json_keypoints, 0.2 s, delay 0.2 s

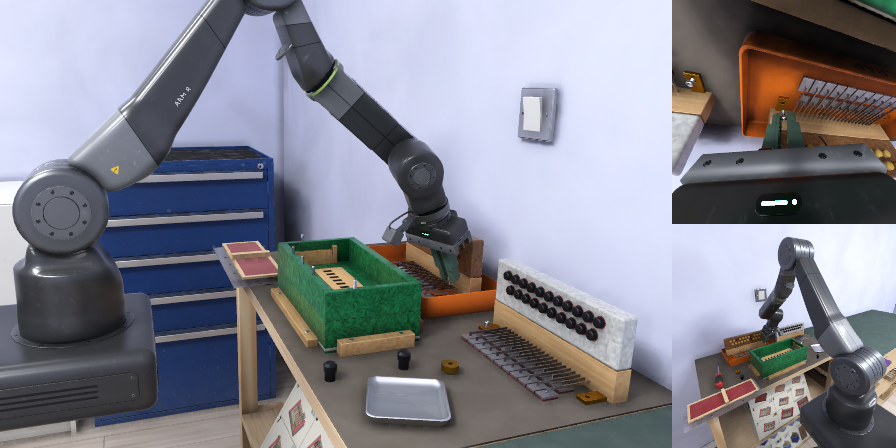R 686 2 58, 43 16 -89, -35 94 0, 8. Base. Camera 161 -893 387, 32 92 -23, 95 -32 1
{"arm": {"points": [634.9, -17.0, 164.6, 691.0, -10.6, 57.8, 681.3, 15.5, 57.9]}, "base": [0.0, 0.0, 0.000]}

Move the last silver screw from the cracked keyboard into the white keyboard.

{"arm": {"points": [598.9, -98.7, 188.3, 654.3, -93.4, 81.5, 649.0, -74.1, 81.6]}}
